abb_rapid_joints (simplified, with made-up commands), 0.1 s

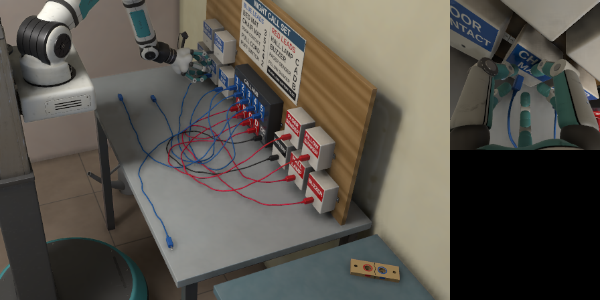R joints -40 65 93 54 -47 89, 677 332 83, 87 -3 -48, -19 -94 -27, 44, tips 0 -30 146, 27 -9 146, 17 24 146, -17 25 146, -31 -11 146. Torso joints 791. Base. Camera -97 -1507 1201, 34 72 -60, 92 -40 5
MoveAbsJ [-40.5,65.4,93.3,54.3,-46.8,88.6], v10, fine, tool0;
g_MoveTo 43.8;
Set_thumb [0.0,-30.1,146.1];
Set_index [27.3,-8.7,145.5];
Set_middle [17.2,23.9,146.0];
Set_ring [-17.2,24.8,146.3];
Set_little [-30.6,-11.1,146.2];
Set_torso [790.9];
Set_base [0.0,0.0,0.0];

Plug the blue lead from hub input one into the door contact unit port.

MoveAbsJ [-40.3,58.6,97.3,62.3,-37.2,80.6], v400, fine, tool0;
g_MoveTo 48.4;
Set_thumb [0.0,-32.2,146.0];
Set_index [31.4,-9.7,146.5];
Set_middle [18.4,25.8,146.3];
Set_ring [-18.5,25.9,146.7];
Set_little [-31.7,-10.7,145.9];
Set_base [0.2,0.1,0.0];
